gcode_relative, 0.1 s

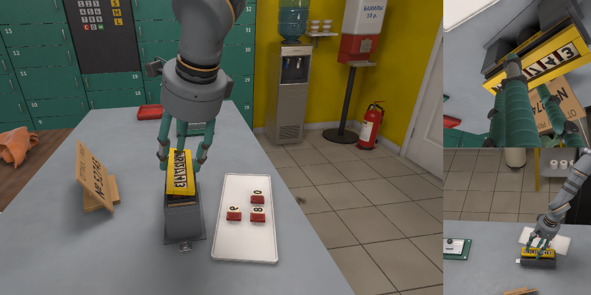R 595 -330 1000, 20 -35 -92, 6 94 -34, 58. Camera 580 158 1265, -13 -88 -45, -99 15 -2

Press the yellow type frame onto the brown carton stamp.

G91 G1 X1.3 Y0.2 Z-1.0 A0.1 B3.2 C0.0 S48.4
